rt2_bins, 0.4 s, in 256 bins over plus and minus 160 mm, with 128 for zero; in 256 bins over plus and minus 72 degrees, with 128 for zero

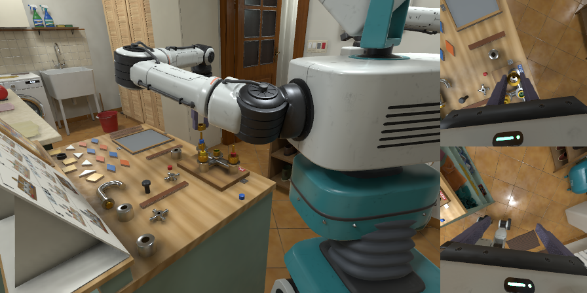R 384 -216 260, 0 0 -100, 0 -100 0, 128. L 526 303 156, 16 6 -98, 37 -93 0, 36. Base. Camera -369 388 481, 89 -16 -42, -18 -98 -2

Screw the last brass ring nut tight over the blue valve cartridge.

0 128 128 128 128 128 128 0 128 128 118 128 128 128 205 128 128 128
